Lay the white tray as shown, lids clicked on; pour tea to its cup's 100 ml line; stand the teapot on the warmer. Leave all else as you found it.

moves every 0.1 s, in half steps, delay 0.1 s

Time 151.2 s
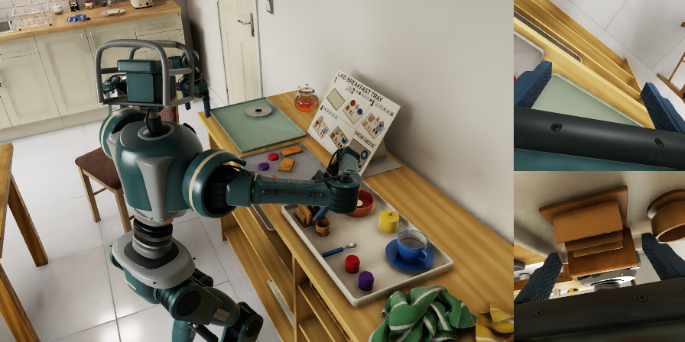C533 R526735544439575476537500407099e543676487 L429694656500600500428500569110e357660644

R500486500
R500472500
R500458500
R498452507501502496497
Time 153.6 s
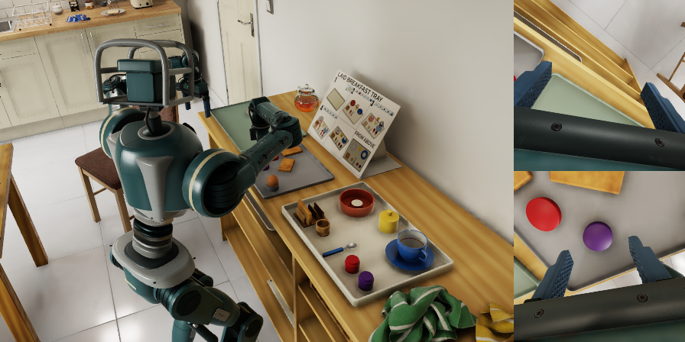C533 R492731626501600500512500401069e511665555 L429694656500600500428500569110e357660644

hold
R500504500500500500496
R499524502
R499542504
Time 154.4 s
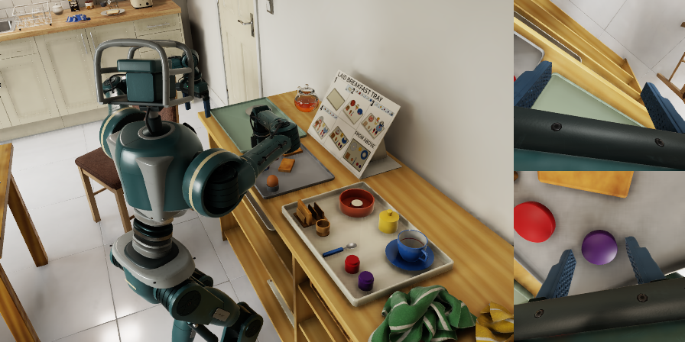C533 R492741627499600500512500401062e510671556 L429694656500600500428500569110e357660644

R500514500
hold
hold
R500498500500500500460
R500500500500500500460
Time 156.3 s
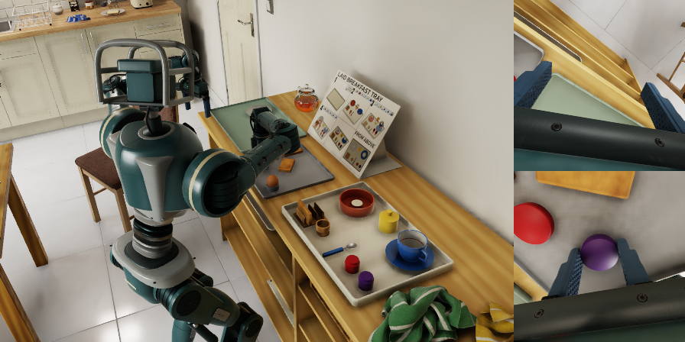C533 R492741627500600500512500401043e510671556 L429694656500600500428500569110e357660644

R582444458500516500500
R583444454498516500500
R584446456498516500500
R588448455500516500500
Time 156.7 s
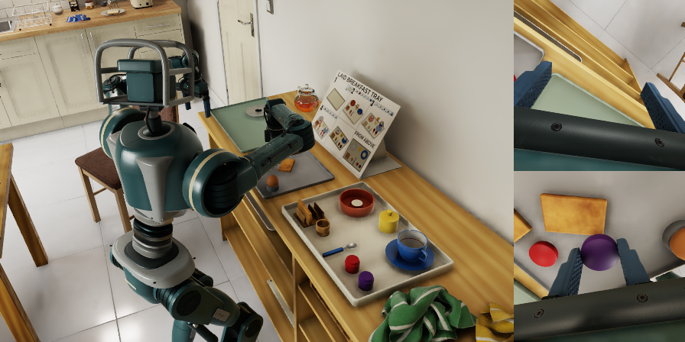C533 R507729619500600500501500400043e521664546 L429694656500600500428500569110e357660644

R588452455500516500500
R590454454500514500500
R590456454500514500500
R591458452500516498500
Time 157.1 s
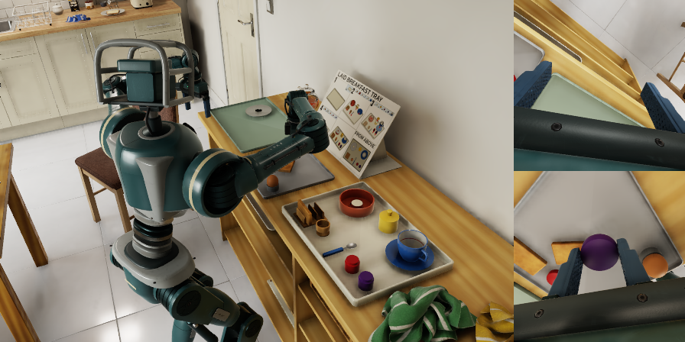C533 R524719610499600500491500400043e530659534 L429694656500600500428500569110e357660644

R591462452500516498500
R591464454500516500500
R593466453498518500500
R591470454500518500500
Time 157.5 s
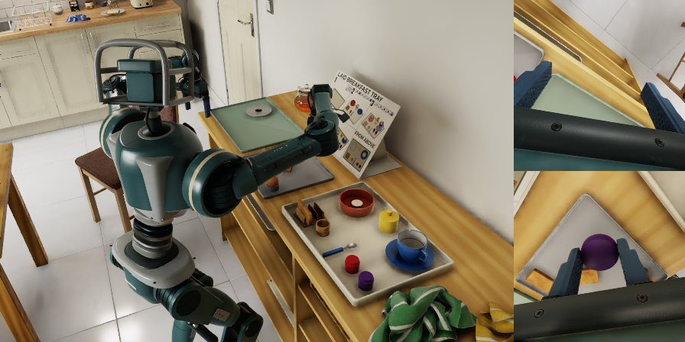C533 R546710599500600500478500402043e535655525 L429694656500600500428500569110e357660644

R580478459500514498500
R564484467500512498500
R534492481
hold
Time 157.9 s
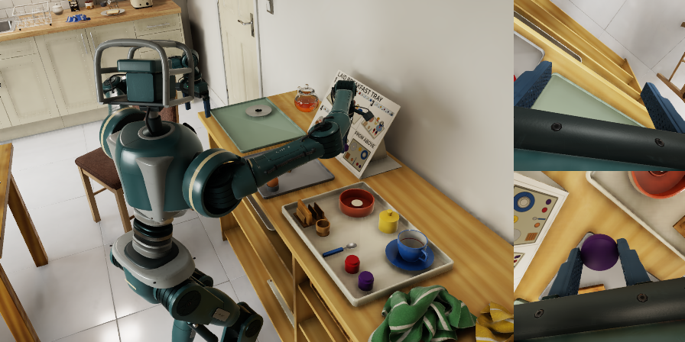C533 R562705590500600500468500405043e537654520 L429694656500600500428500569110e357660644

hold
hold
hold
B500500499
B500501494
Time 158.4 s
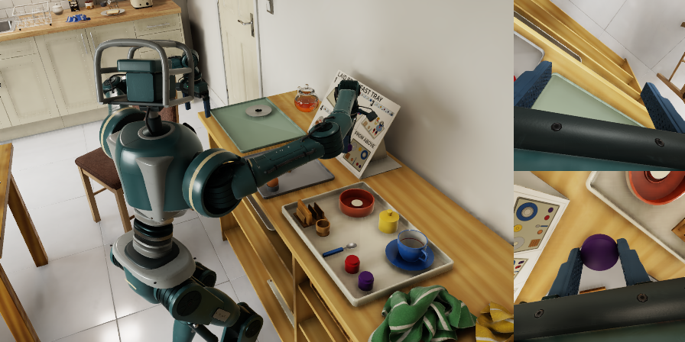C533 R564704589500600500467500406043e537654520 L429694656500600500428500569110e357660644

B500502485
B500503473
R502500500 B500504462
B500505452
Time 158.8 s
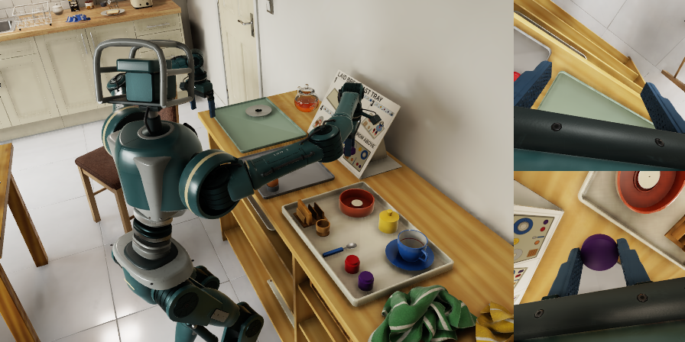C533 R566704584500600500463500407043e536654515 L434694656500600500431500572110e362660647

B500507444
B500508436
B500508430
B501508425
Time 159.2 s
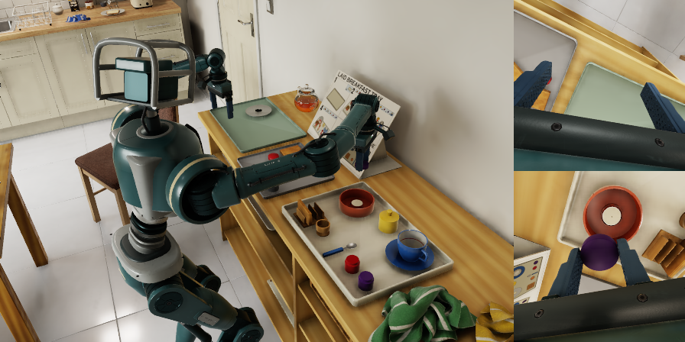C533 R572704561500600500448500414043e531654498 L453694653500600500443500582110e381660656

B501509421
B501509419
B500509420
B500509422
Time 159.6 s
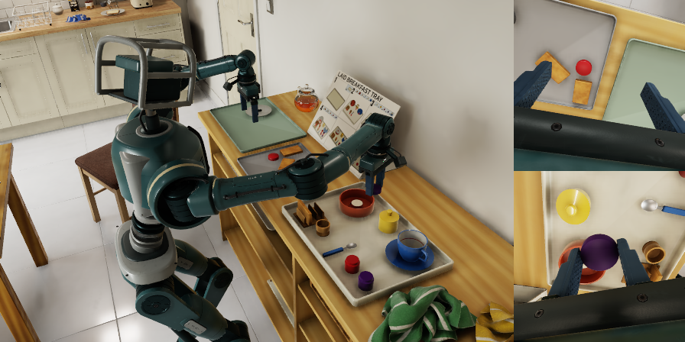C533 R574704522500600500428500431043e520654475 L483694642500600500467500594110e410660663

B500509425
B500508429
B500507435
B500507443
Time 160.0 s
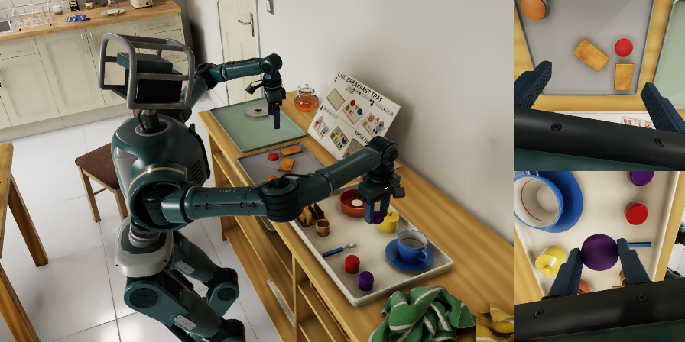C533 R567704490500600500415500448043e504654455 L505694627500600500488500599110e439660664

B501506452
B501505462
B500503473
B499501484
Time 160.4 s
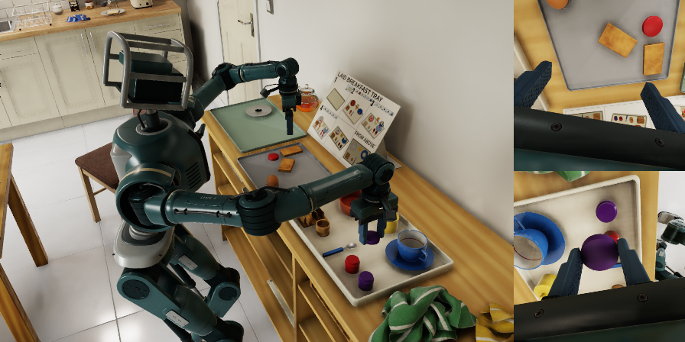C533 R560704472500600500408500460043e492654445 L517694616500600500501500600110e458660661

hold
hold
hold
hold
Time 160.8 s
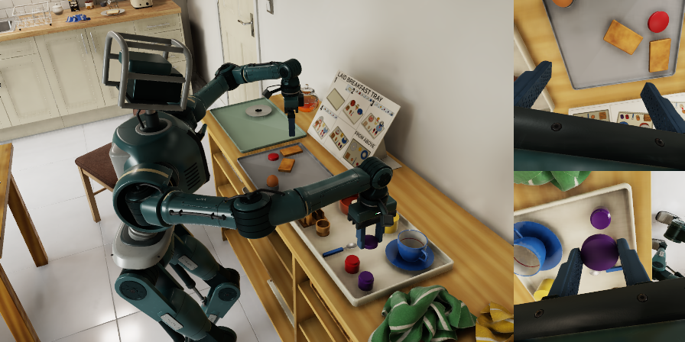C533 R559704469500600500408500462043e489654443 L518694614500600500503500600110e461660660

hold
R500524500
R500548498
R499572496
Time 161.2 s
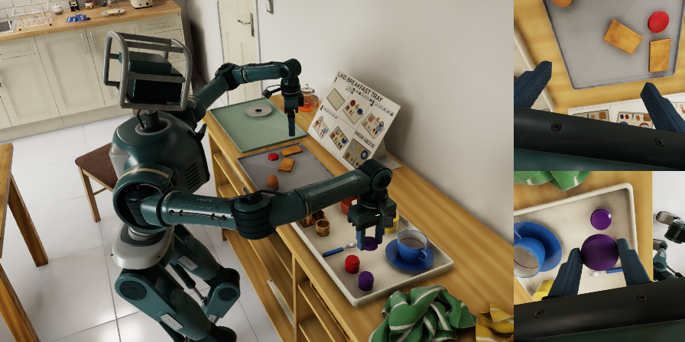C533 R559708469500600500408500462043e489655443 L518694614500600500503500600110e461660660

R500582498
R500586498500502500500
R500582498
R500564498
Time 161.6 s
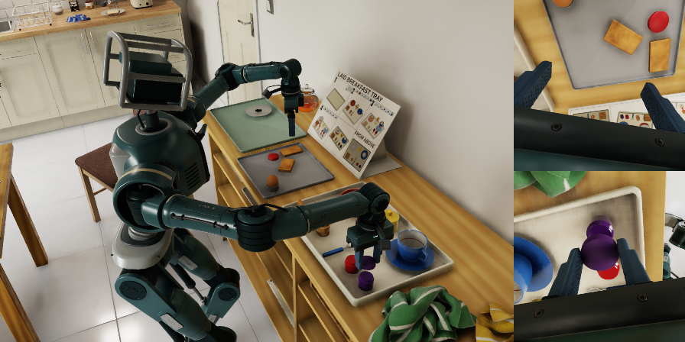C533 R559722469500600500407500462043e489662441 L518694614500600500503500600110e461660660

R500544500
R500528500
R500522500
hold
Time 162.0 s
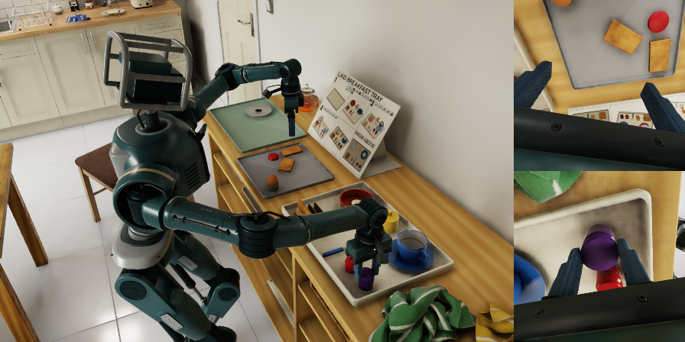C533 R559734468500600500407500462043e490668442 L518694614500600500503500600110e461660660

hold
R500504500
hold
R500506500
R500516500
R500526500
R500538500
R500544500
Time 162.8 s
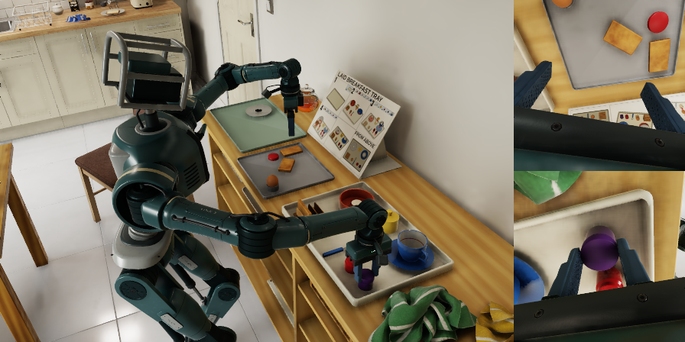C533 R559735468500600500407500463043e490669442 L517694614500600500503500600110e461660660

R500546500
hold
R500546500
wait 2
R500532500
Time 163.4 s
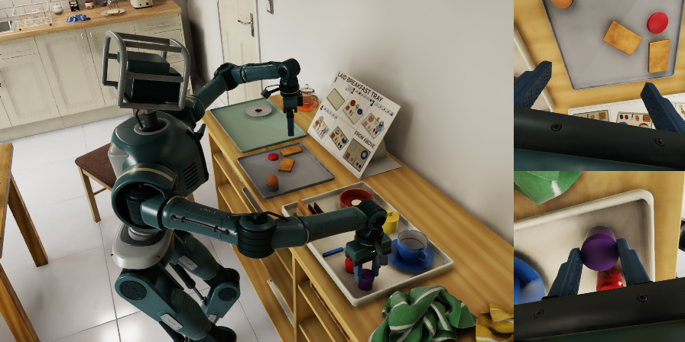C533 R559735468501600500407501463043e490669442 L517694614501600500503500600110e461660660

R500516500
R500502500
R500490500
R500486500
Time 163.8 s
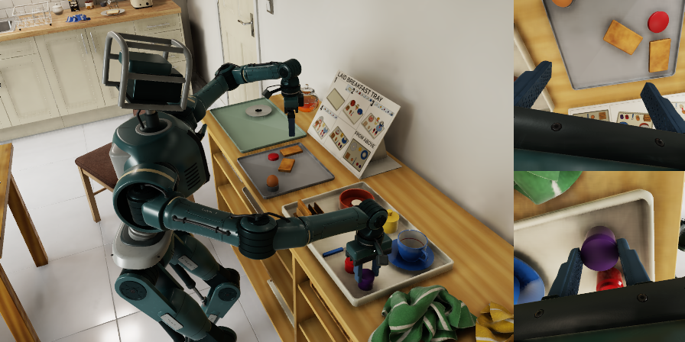C533 R559735468500600500407500462043e490668442 L518694614500600500503500600110e461660660

hold
hold
hold
R500506500
R500512500500500500515
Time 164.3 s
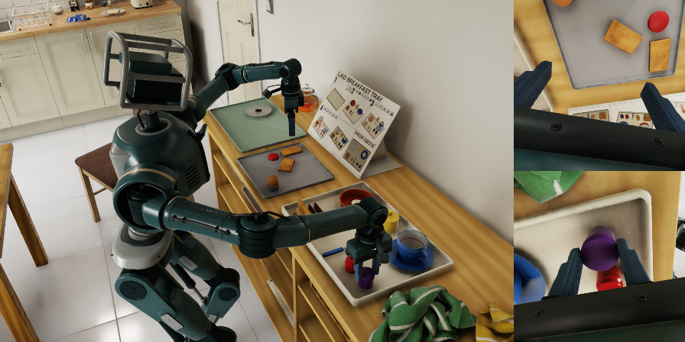C533 R559733468500600500407500462043e490668442 L518694614500600500503500600110e461660660

R500510500
hold
hold
hold
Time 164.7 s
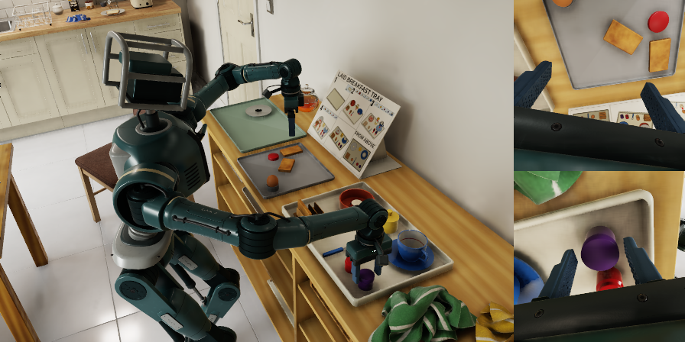C533 R559734468500600500407500462058e490668442 L518694614500600500503500600110e461660660

hold
R500484500
R502464500500502500509
R512448505502514500500
R520446513502526500500
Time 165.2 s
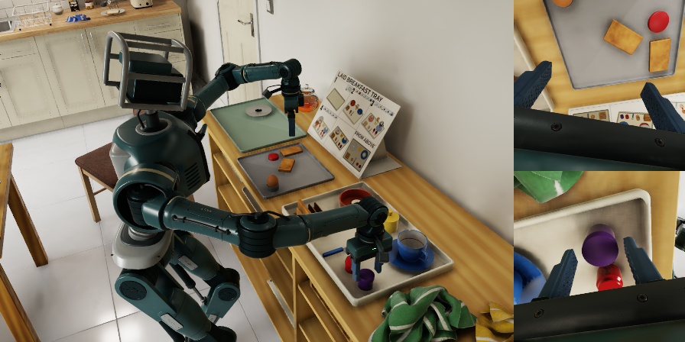C533 R559731468500600500407500463062e490667442 L518694614500600500503500600110e461660660

R520464515500528500500
R515486511500522500500
R507500504500512500500
hold
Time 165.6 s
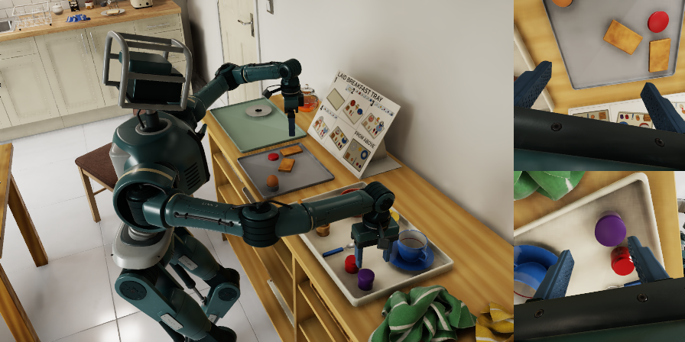C533 R562723471500600500402500478067e492664446 L518694614500600500503500600110e461660660

hold
hold
B500501503
B499505512
R500500502 B499512524
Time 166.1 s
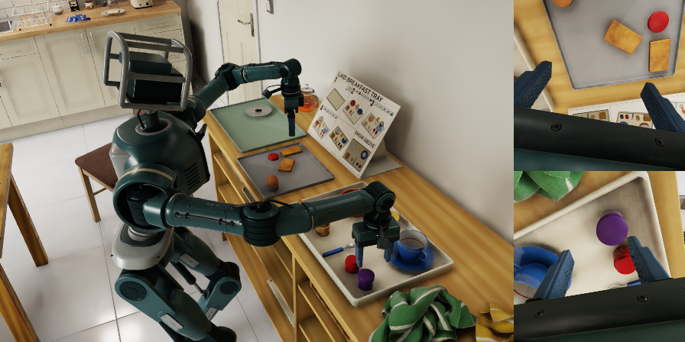C533 R563723471500600500402500481067e492664447 L518694614500600500503500600110e461660660

B498518537
B497524549
B496528558
B495531565
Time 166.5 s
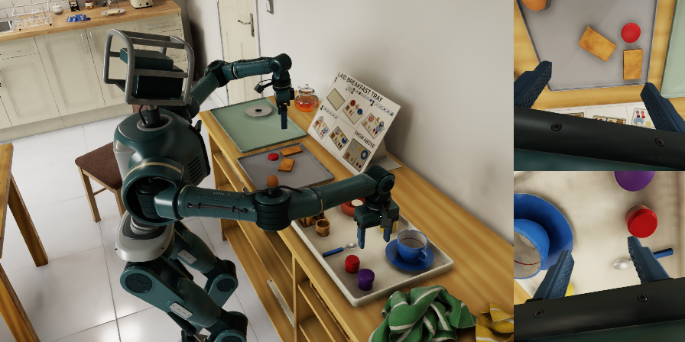C533 R568723494500600501404500471067e500664463 L508694632500600500493500600110e447660671

B494533571
B494535574
B494536575
B494535573
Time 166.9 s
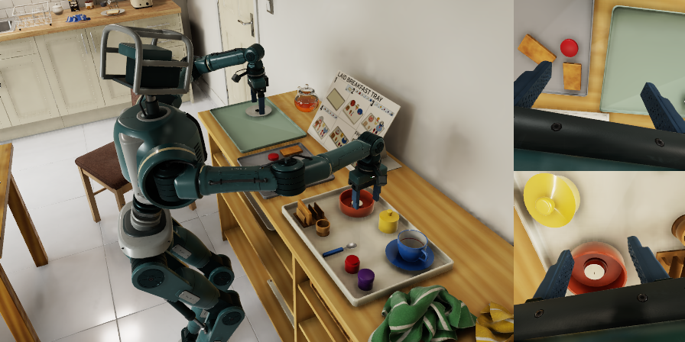C533 R571723535500600500411500455067e510664497 L488694660500600500475500597110e416660690

B494533569
B495529563
B496525555
B497521545
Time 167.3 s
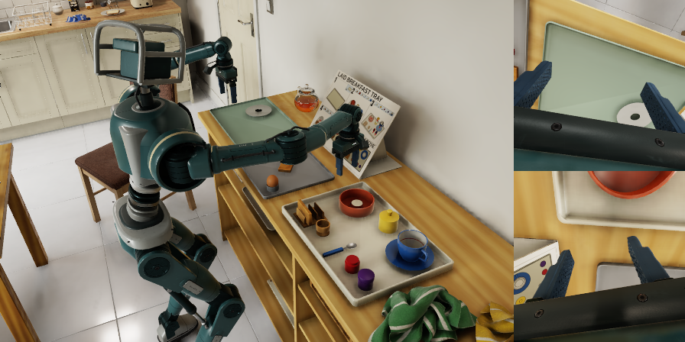C533 R563723589500600500424500435067e513664533 L453694691500600500453500588110e382660702

B498516533
B499510520
B500504509
B502503508
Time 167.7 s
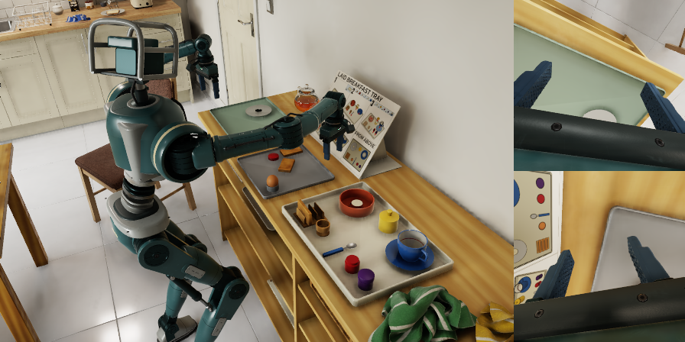C533 R556723612500600500431500428067e512664551 L435694702500600500444500583110e363660705

B505507518
B508514533
B511520546
B513525557
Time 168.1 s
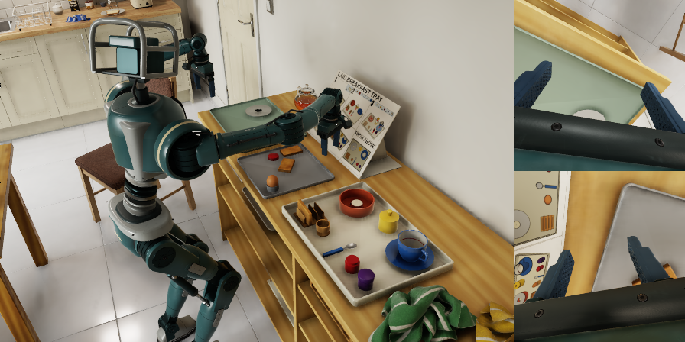C533 R554723623500600501435500424067e513664560 L429694706500600500440500580110e356660707

B515528565
B516530572
B516532576
B517533577
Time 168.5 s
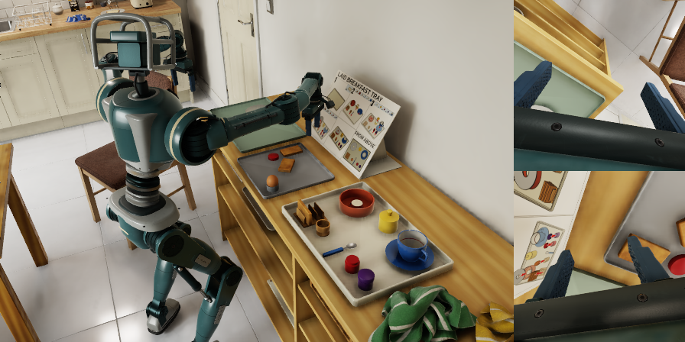C533 R540723665500600500450500413067e512664596 L402694724500600500426500567110e330660710

B517533576
B516531572
B514528566
B513524558
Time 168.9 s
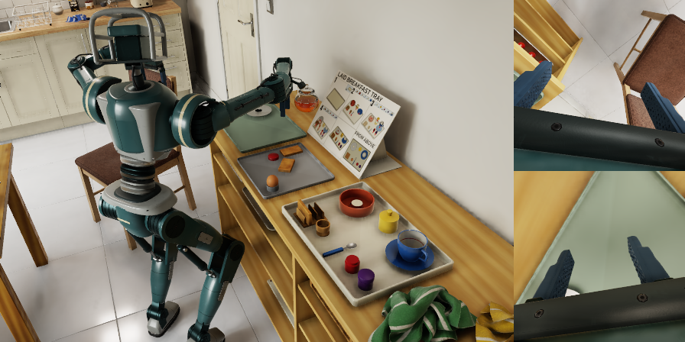C533 R513723711500600500471500404067e501664637 L365694737500600500413500549110e299660708

B511520548
B508515537
B505510524
B502504511
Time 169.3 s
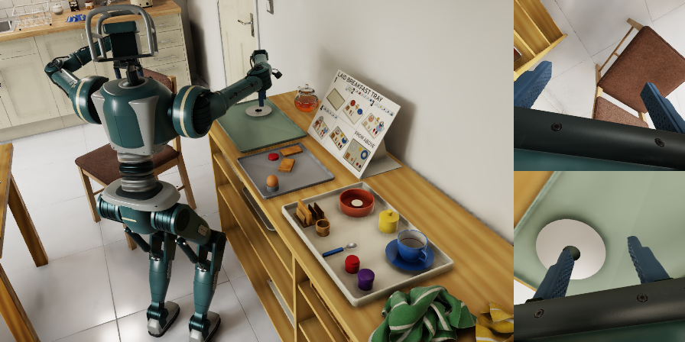C533 R492723736500600500484500401067e490664662 L342694741500600500407500537110e279660702

hold
hold
hold
hold
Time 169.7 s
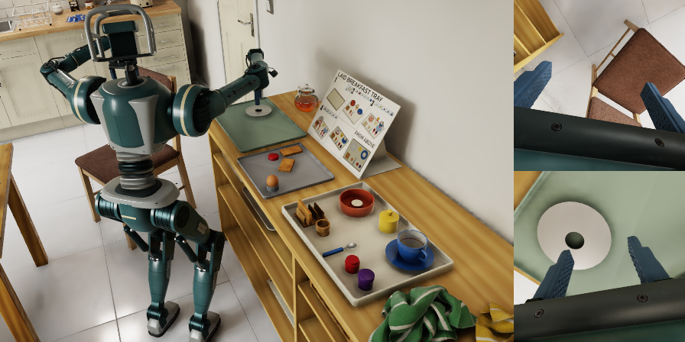C533 R487723740500600500487500401067e488664665 L337694741500600500406500534110e276660701

R495528505
R492556510
R491570513
R493562512
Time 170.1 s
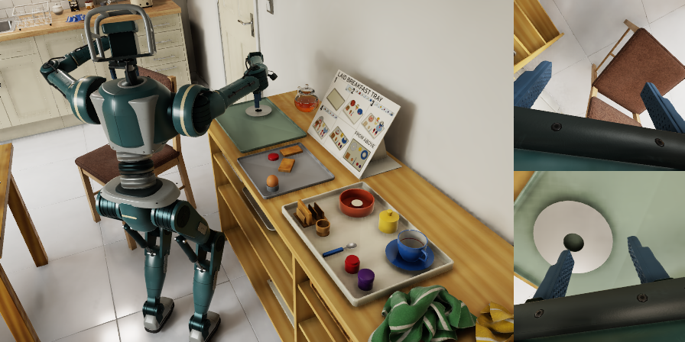C533 R486729741500600500487500401067e487667666 L337694741500600500406500534110e276660701

R495548505
R499536502
R500530500
R500526500
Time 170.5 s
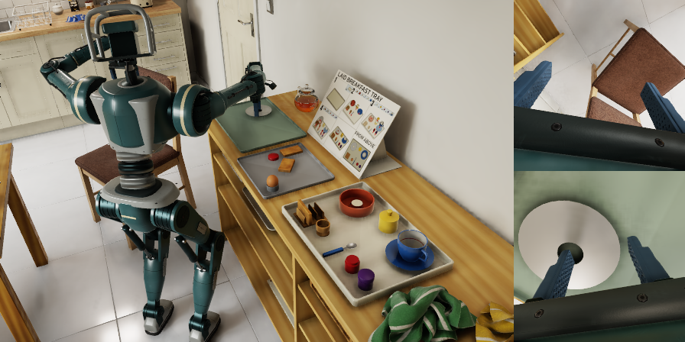C533 R485740743500600500487500401067e484673669 L337694741500600500406500534110e276660701

hold
R500504500
R500500500500500500460
R500500500500500500460
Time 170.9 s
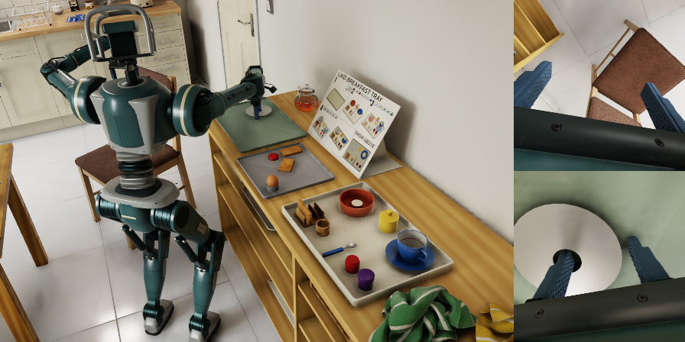C533 R485743742500600500487500401067e483674669 L337694741500600500406500534110e276660701

R500500500500500500460
R500500500500500500460
R500500500500500500460
R500500500500500500490
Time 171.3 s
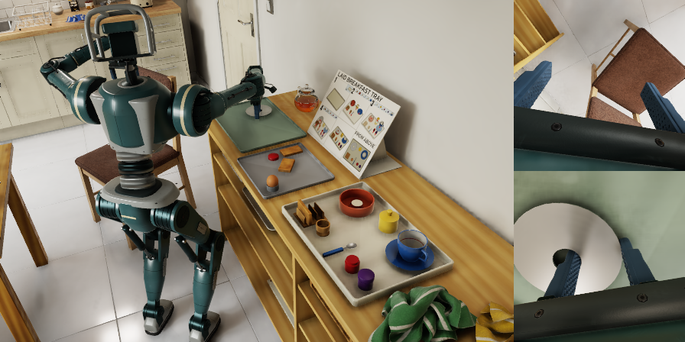C533 R485743742500600500487500401049e483674669 L337694741500600500406500534110e276660701

R500500502500500500490
R500500502500500500490
hold
hold
